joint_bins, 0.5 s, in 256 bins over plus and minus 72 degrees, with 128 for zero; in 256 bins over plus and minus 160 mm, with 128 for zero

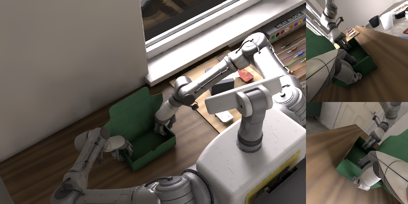R joints 65 48 -94 99 90 -24 -31, 583 -101 818, 5 3 -100, 9 100 4, 4, tips 17 40 131, 24 60 133, 7 61 132, -11 47 58. L joints 51 44 -67 88 103 -51 -60, 594 123 819, -2 -9 -100, 9 99 -9, 5, tips 18 -44 134, 25 -66 135, 7 -66 134, -11 -47 60. Torso joints 798. Base. Camera -392 584 2383, 55 -36 -75, -62 -78 -8

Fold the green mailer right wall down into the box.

128 128 128 128 128 128 128 1 127 121 132 128 131 130 128 131 130 128 128 128 128 128 128 128 128 128 128 0 128 128 128 128 128 128 128 128 128 128 128 128 128 128 128 128
